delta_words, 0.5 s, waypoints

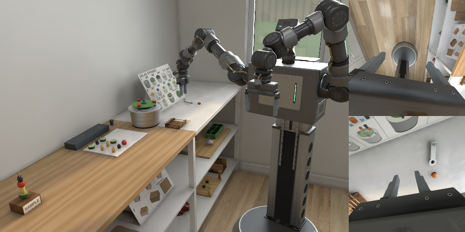R 39 636 2207, 0 100 0, 54 0 84, 42. L 337 443 1232, 0 100 0, -77 0 64, 110. Base. Camera 743, -1 34 94, 100 4 0

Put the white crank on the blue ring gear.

R right 61 down 44 away 79 cw 4 L right 0 B500500500
